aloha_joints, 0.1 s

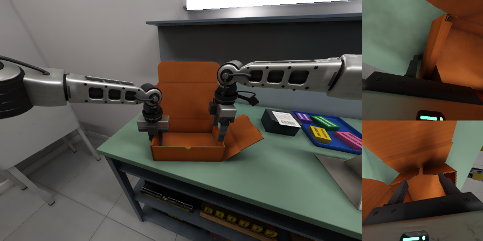R joints 109 31 -108 88 -73 83 -36, 488 -141 948, 0 0 -100, -100 2 0, 79. L joints 106 22 -116 84 -72 73 -125, 492 100 880, 0 1 -100, -1 -100 -1, 24. Torso joints 348. Base. Head 0 34. Camera 127 0 1239, 82 0 -57, 0 -100 0
[1.850, 0.381, -2.031, 1.469, -1.264, 1.271, -2.175, 0.22, 1.906, 0.545, -1.879, 1.537, -1.281, 1.454, -0.621, 0.72, 0.348, 0.000, 0.000, 0.000, -0.002, 0.602]

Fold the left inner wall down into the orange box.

[1.848, 0.381, -2.029, 1.464, -1.263, 1.270, -2.178, 0.22, 1.898, 0.542, -1.882, 1.530, -1.284, 1.447, -0.627, 0.72, 0.348, 0.000, 0.000, 0.000, 0.000, 0.599]
